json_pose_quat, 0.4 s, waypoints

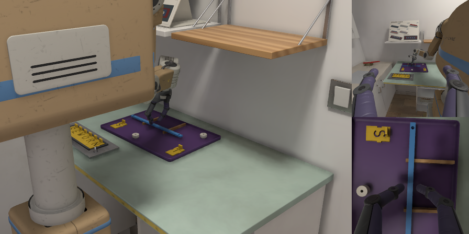R 337 -559 42, 31 2 -95, 5 -100 0, 23, tips 0 -20 146, 0 20 147. L 249 231 445, 12 -99 -7, -99 -12 2, 126, tips 0 75 146, 0 -74 147. Base. Camera -781 311 614, 70 -61 -37, -66 -75 -1
{"right": {"position": [0.337, -0.559, 0.042], "rotation": [0.005, -0.988, -0.026, -0.155], "gripper": 0.023, "thumb": [0.000, -0.020, 0.146], "index": [0.000, 0.020, 0.147]}, "left": {"position": [0.249, 0.231, 0.445], "rotation": [0.456, 0.552, -0.480, 0.507], "gripper": 0.126, "thumb": [0.000, 0.075, 0.146], "index": [0.000, -0.074, 0.147]}, "base": [0.000, 0.000, 0.000]}

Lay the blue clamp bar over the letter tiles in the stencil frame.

{"right": {"position": [0.339, -0.557, 0.024], "rotation": [0.004, -0.987, -0.025, -0.156]}}
